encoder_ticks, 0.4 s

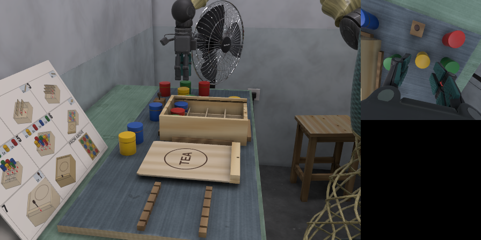R joints 152 48 10 113 -61 -56 47, 645 -436 134, 1 0 -100, -31 -95 0, 57. Torso joints 596. Base. Camera 858 827 469, -14 -91 -38, -99 16 -1
3775,2589,2158,3334,1359,1416,2579,57,596,0,0,2048

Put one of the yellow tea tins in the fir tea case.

3767,2589,2148,3332,1349,1426,2577,57,596,0,0,2048
